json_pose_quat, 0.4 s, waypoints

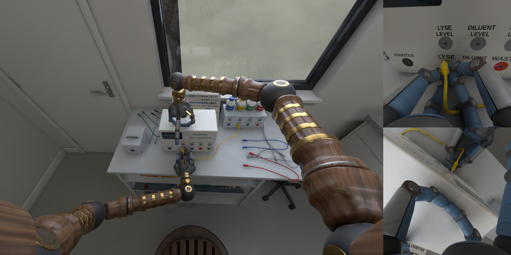R 688 55 1055, -13 -4 -99, 15 99 -6, 0, tips 0 -10 156, 132 0 168, 1 7 155, -156 1 147. L 630 52 870, 97 10 -20, 21 -72 66, 2, tips 0 15 177, -2 -10 173, -17 -6 179, -4 4 173. Base. Head 0 50. Camera 111 0 1742, 64 0 -77, 0 -100 0
{"right": {"position": [0.688, 0.055, 1.055], "rotation": [0.066, -0.079, -0.994, 0.024], "gripper": 0.000, "thumb": [0.000, -0.010, 0.156], "index": [0.132, 0.000, 0.168], "middle": [0.001, 0.007, 0.155], "ring": [-0.156, 0.001, 0.147]}, "left": {"position": [0.630, 0.052, 0.870], "rotation": [0.200, 0.707, 0.317, 0.600], "gripper": 0.002, "thumb": [0.000, 0.015, 0.177], "index": [-0.002, -0.010, 0.173], "middle": [-0.017, -0.006, 0.179], "ring": [-0.004, 0.004, 0.173]}, "base": [0.000, 0.000, 0.000], "head": [0.001, 0.874]}

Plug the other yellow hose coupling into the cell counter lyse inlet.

{"right": {"position": [0.683, 0.054, 1.041], "rotation": [0.100, -0.081, -0.991, 0.024], "gripper": 0.006, "thumb": [0.000, -0.013, 0.161], "index": [0.125, 0.000, 0.172], "middle": [0.000, 0.012, 0.160], "ring": [-0.145, 0.000, 0.158]}, "left": {"position": [0.628, 0.052, 0.869], "rotation": [0.200, 0.705, 0.313, 0.604], "gripper": 0.000, "thumb": [0.000, -0.012, 0.159], "index": [-0.033, 0.000, 0.145], "middle": [0.000, 0.038, 0.143], "ring": [0.026, 0.000, 0.148]}}
